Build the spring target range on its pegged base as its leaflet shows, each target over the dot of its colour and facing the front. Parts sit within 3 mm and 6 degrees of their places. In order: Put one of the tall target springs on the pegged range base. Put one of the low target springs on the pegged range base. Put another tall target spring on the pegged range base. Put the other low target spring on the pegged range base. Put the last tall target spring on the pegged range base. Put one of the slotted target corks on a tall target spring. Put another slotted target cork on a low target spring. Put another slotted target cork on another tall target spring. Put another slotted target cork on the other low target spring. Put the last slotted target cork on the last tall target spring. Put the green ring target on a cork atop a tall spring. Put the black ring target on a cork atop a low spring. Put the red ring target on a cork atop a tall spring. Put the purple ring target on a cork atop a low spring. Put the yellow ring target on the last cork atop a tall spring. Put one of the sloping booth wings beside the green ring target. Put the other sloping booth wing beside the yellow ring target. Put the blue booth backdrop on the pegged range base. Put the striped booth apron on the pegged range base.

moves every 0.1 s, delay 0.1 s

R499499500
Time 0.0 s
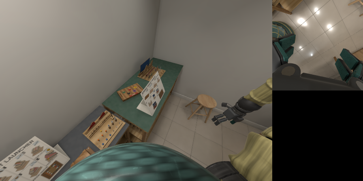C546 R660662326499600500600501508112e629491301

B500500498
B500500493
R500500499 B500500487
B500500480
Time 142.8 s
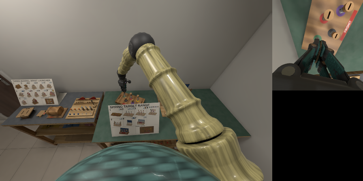C546 R466681428500600500464500407019e507539353

hold
hold
hold
hold
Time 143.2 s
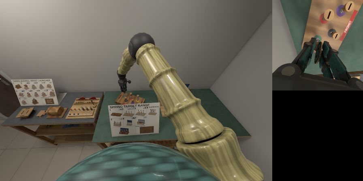C546 R466681428500600500464500407020e507539353

hold
hold
hold
hold
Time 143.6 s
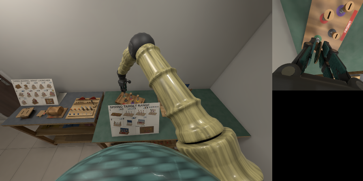C546 R466681428500600500464500407020e507539353

R500491500
R500481500
R500471499
R501465499
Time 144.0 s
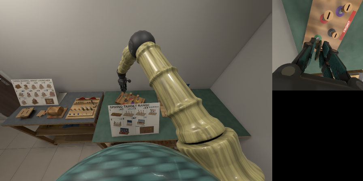C546 R466676428500600500464500407020e507533351

R507461498500499500500e511470492
R517463495499497500500e518468493
R532477492499496500500e525472496
R545494489500495500510e530479500
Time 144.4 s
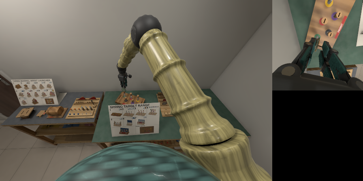C546 R472660426500600500466500406020e514520348

R550507488500495500500e532486503
R550512488499495500500e531491505
R550514488499495499500e531494506
R550515488500495499500
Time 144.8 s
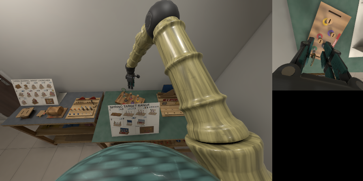C546 R493663421500600500474500403030e528515349

R550515487500495500500
R550514487500495500500
R550513488500496500500
R549514487499496500500e534501504
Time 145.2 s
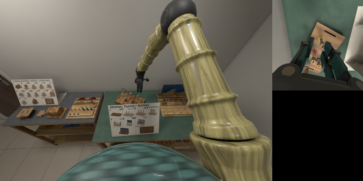C546 R515670416500600500481500402030e542514351

R549514487499495499500e535503504
R550514487500495499500e534503503
R549514487500495500500e534503502
R549514488500495500500e535505501
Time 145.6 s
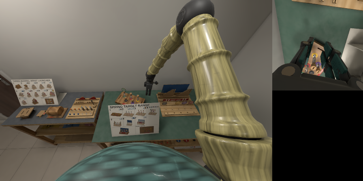C546 R537676410500600500489500401030e558515352

R549514487500495499500e535506501
R550514487500496499500
R549514487500496500500
R548515488500495500500
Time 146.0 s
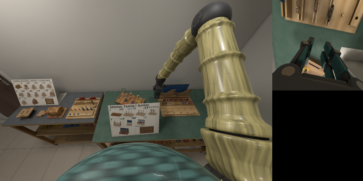C546 R559682405500600500496500400030e575518352

R544516489500494499500
R538518490500495499500
R525518493
R512515497500499500500
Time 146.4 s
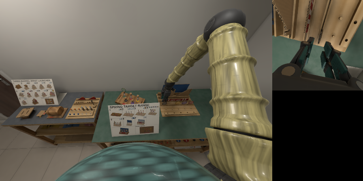C546 R577690400500600500503500400030e586523352

R504507499
hold
R499499499
hold
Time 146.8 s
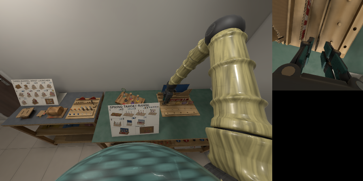C546 R579693400500600500504500400030e587525353

hold
hold
R499509500
R499519501e501517507
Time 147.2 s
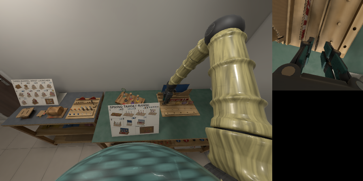C546 R579693400500600500504500400030e586526354

R499526502e500523509
R500528501e497525510
R500522501e498518507
R499512500e499511504
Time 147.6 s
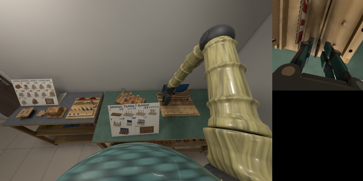C546 R579705400500600499504499400030e586535357

R499504499e499505502
R499501499e499502501
hold
R500500500500500500470
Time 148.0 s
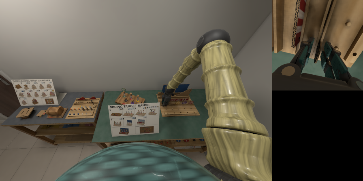C546 R579707400500600500504500400030e586537358

hold
hold
R499499500
hold
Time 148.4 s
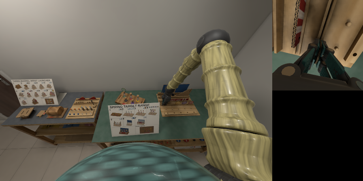C546 R579707400500600500504500400003e586537358

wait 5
R499499500
hold
hold
R500499500
hold
R500498500
R499490500
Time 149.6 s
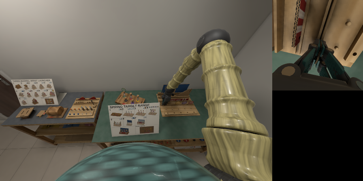C546 R578706400500600500504500400003e586536358

R496481501
R484472502500502500500
R470468502500504499500e478472494
R458472504500505499500e468476497
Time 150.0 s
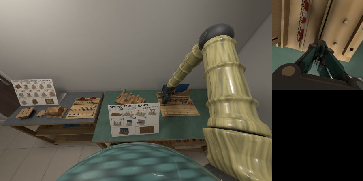C546 R574697401500600500502500400003e581527355

R451478505500506500500
R449482507499506500500
R448484506499505500500
R447486506500505501500
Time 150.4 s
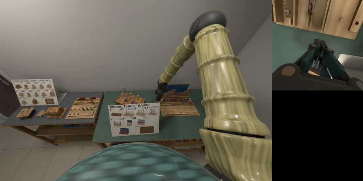C546 R553688403501600500493500400003e563520355

R447486506500505501500e463493497
R446486506500505500500e463494496
R447487506500506500500e463495495
R447488506500506500500e463496495
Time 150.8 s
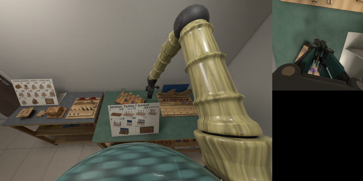C546 R530682406501600499485500401003e546517353

R447487506500505500500
R447487505500505501500
R447487506501505501500
R447489506501505500500e465501492
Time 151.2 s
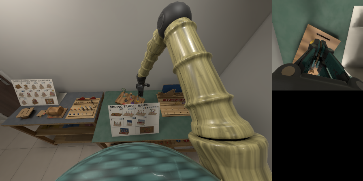C546 R506676408500600499477499403003e529516350

R446491506500506500500
R447497506500506501500
R448504506500505501500
R456516505500505500500
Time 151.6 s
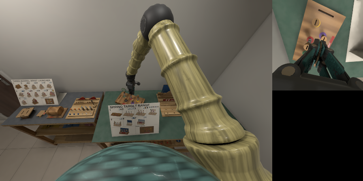C546 R483674411500600499468500405003e513520348

R466526504501506500500
R481526502e486524505
R493519501
R500509500
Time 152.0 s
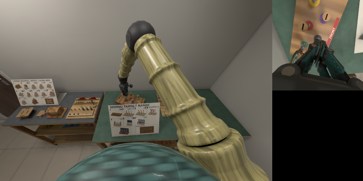C546 R471684412501600500463500407003e506531349

R501503499
hold
hold
hold
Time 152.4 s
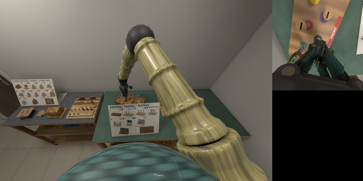C546 R470685412500600500463500407003e505531349

R501501500
R500502499
R499503499
R500504500
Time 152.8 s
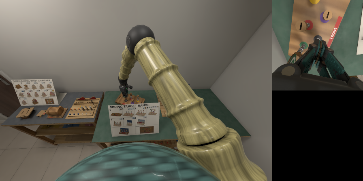C546 R470686412500600500463500407003e505532349

R500504500
R500504500
R500504500
R500500500
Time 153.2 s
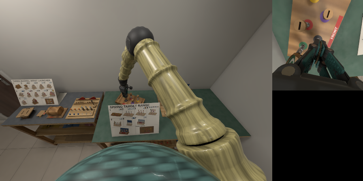C546 R470687413500600500463500407003e505533350

hold
hold
hold
hold
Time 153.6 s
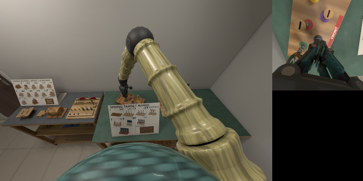C546 R470687413500600500463500407003e505533350

hold
R500500499
R500498499
R500496499
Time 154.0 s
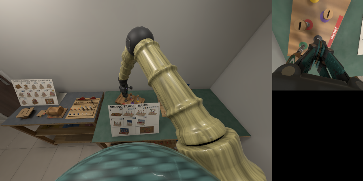C546 R470687412500600500463500407003e505533349

R500496500
hold
hold
hold
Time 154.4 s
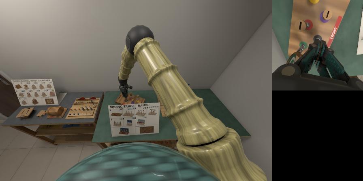C546 R470686412500600500463500407003e505532349

hold
R501500499
R502502499
R501504500
R500505500
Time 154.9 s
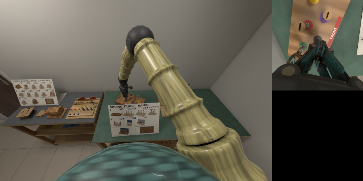C546 R471687412500600500463500407003e505533350

R500505500
R500505500
R500505500
R500504500
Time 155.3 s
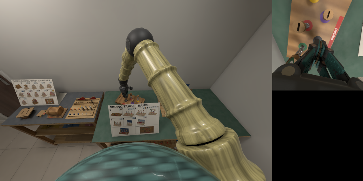C546 R471689412500600500463500407003e504535350

hold
hold
hold
hold
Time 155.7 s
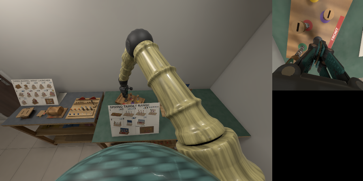C546 R471690412500600500463500407003e504535350

R500500500500500500514
hold
hold
hold
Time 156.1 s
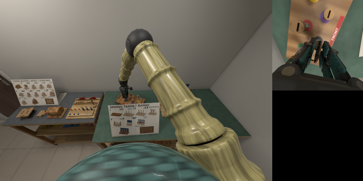C546 R471690412500600500463500407020e504535350

hold
hold
R500490499
R500480499
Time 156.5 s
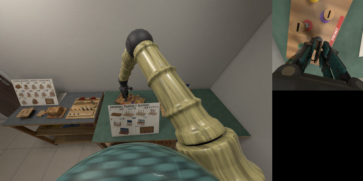C546 R471689412500600500463500407020e504534349

R500470500
R501465500
R507459500499499500500e514468491
R517459498499498500500e522467493
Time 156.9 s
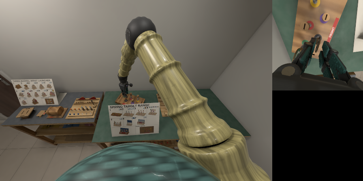C546 R472674412501600500463500407020e507522346

R533467499500497500500
R546479498500497500510
R552490498499497500500
R554498498499496500500e539489506
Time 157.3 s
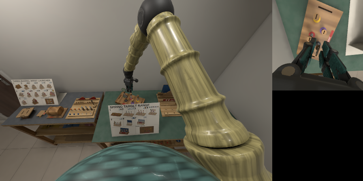C546 R490663411500600500468500405031e520510345

R554504497499496500500e539494507
R554506497500497500500e537496506
R554508496500497499500e536498506
R553508497500497499500
